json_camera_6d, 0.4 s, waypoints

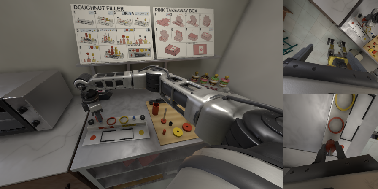R -230 120 505, 0 81 59, 60 47 -65, 29. L -335 3 28, 0 81 59, 79 -36 49, 110. Base. Head -38 36. Camera 487, 0 -81 -59
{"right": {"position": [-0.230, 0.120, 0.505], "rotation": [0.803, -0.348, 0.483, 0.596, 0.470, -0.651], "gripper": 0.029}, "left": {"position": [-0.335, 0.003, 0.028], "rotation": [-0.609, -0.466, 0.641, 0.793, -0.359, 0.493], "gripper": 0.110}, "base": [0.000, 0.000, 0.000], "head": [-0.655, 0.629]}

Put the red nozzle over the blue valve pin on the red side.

{"right": {"position": [-0.229, 0.134, 0.515], "rotation": [0.803, -0.348, 0.484, 0.596, 0.470, -0.651], "gripper": 0.000}, "left": {"position": [-0.335, 0.003, 0.028], "rotation": [-0.609, -0.466, 0.641, 0.793, -0.359, 0.493], "gripper": 0.110}, "base": [0.000, 0.000, 0.000], "head": [-0.654, 0.628]}
